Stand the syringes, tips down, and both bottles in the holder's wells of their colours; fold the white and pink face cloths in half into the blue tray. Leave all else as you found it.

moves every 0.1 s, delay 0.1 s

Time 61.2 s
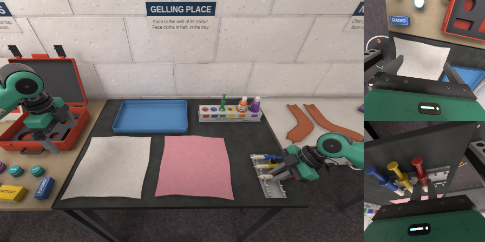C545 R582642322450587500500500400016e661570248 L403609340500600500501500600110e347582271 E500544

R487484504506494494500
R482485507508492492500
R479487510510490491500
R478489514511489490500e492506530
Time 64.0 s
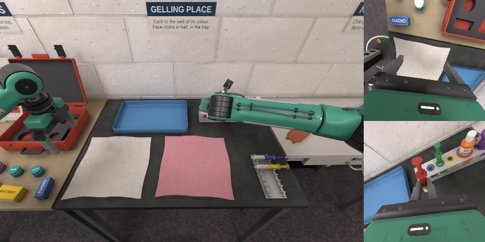C545 R532617390505564576597515481016e617574315 L404609340500600500501500600110e347582271 E500544

R498501529511490491500e493496505
R500504528508492493500e492499505
R501507526505495495500
R501507519503497498500
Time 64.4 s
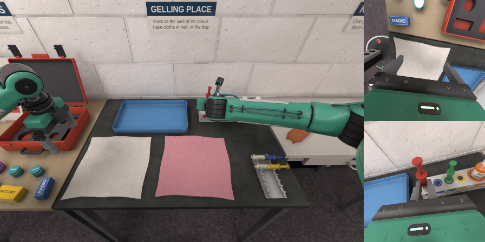C545 R530617403502552585600502497016e613573318 L404609340500600500501500600110e347582271 E500544

R501505511
R501502504
R501500501
hold
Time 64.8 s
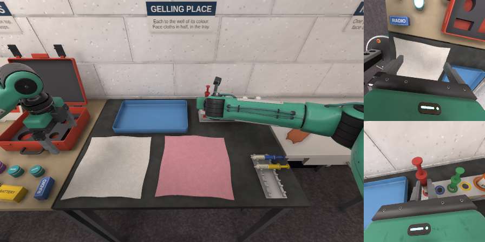C545 R530620409500550586600500500016e612575318 L404609340500600500501500600110e347582271 E500544

hold
R502501498
R502505498
R502510498
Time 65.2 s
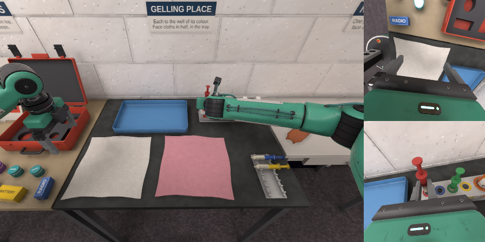C545 R530620409500550586600500499016e612575318 L404609340500600500501500600110e347582271 E500544

R502515498
R501519498
R501520499
R501515499
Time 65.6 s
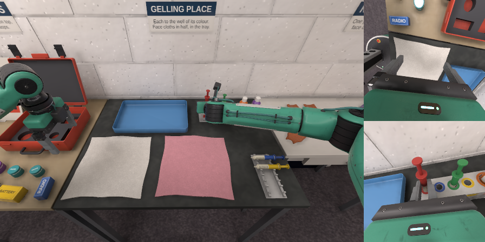C545 R531627409500550586600500499016e611578318 L404609340500600500501500600110e347582271 E500544

R501510498
hold
R501500499
hold
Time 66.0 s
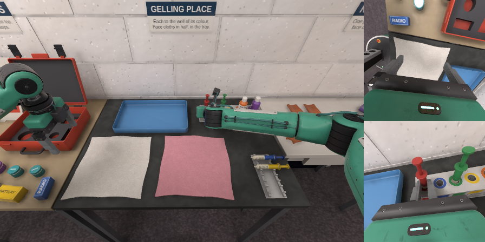C545 R531632409500550586600500499016e611581318 L404609340500600500501500600110e347582271 E500544

hold
R500499499500500500511
hold
hold
R501499499
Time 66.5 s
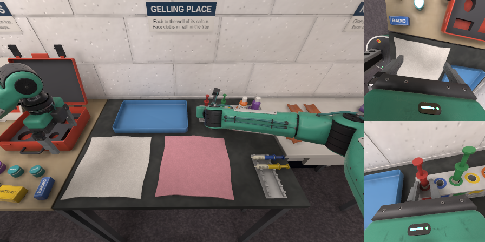C545 R531632409500550586600500499027e610581318 L404609340500600500501500600110e347582271 E500544

hold
hold
R501496494
R502493488
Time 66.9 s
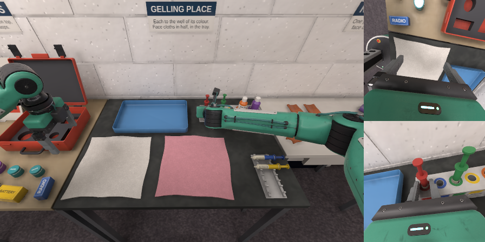C545 R531632409500550586600500499027e610581318 L404609340500600500501500600110e347582271 E500544

R505491482499502501500
R508491477496504503500
R512494475493507507500
R517499476491509509500
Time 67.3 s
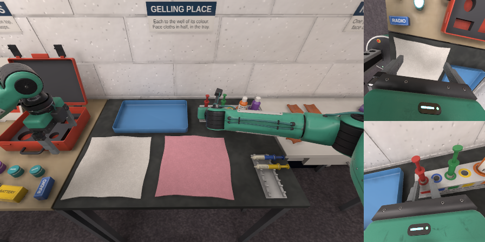C545 R532629402502553585600502497027e614580316 L404609340500600500501500600110e347582271 E500544

R520502477490510510500
R521502478489511511500
R521502477489512511500
R520502477489511511500e515496489
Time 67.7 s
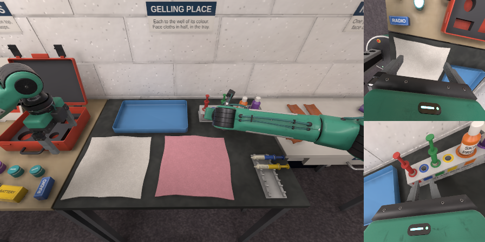C545 R540629392504565576597516481027e621580311 L404609340500600500501500600110e347582271 E500544

R520503477489511511500
R520502477489511511500
R520502477488511511500
R520502477488511511500
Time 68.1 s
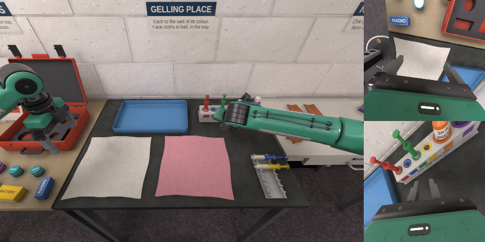C545 R548631383504577564588527462027e629579305 L404609340500600500501500600110e347582271 E500544

R519502477489511510500
R518501477489511510500
R519501477489511511500
R519501477489511511503
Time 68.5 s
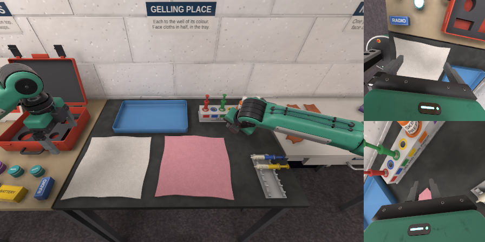C545 R557632372499588548574533441027e638578295 L404609340500600500501500600110e347582271 E500544

R518501477489511511500
R518501477488511511500
R518501477488511511500
R518501477489511511500
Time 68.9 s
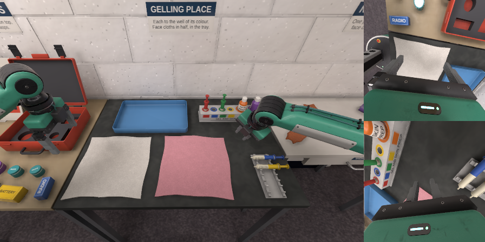C545 R564632363492593535559533426030e644578288 L403609340500600500501500600110e347582271 E500544

R518500477489511511500
R518501476489511511500
R518500477489511511500
R517500477489511511500
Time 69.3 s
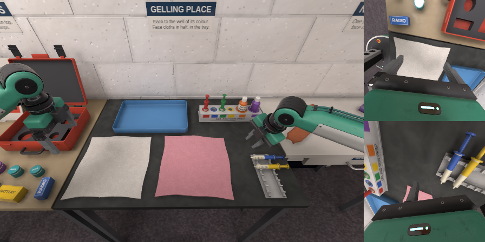C545 R572633353481596522540528413030e650576277 L403609340500600500501500600110e347582271 E500544

R517500477488511511500
R517499477488511511500
R517499478489511511500
R517500478489511510500
